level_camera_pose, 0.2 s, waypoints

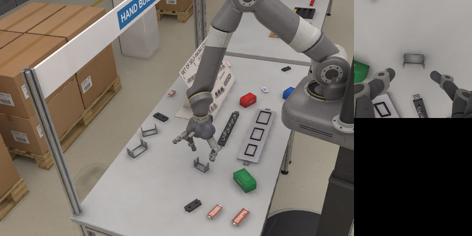R 28 1078 1180, 1 100 1, -74 0 67, 74, tips 0 -50 176, 30 125 157, 0 47 179, -30 125 157. Base. Camera 2028, -4 60 80, 100 7 0
R507769545501600501426500567074t500500500i500500500m500500500r500500500 B500500500

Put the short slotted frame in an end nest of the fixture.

R506770544500600500427500569074
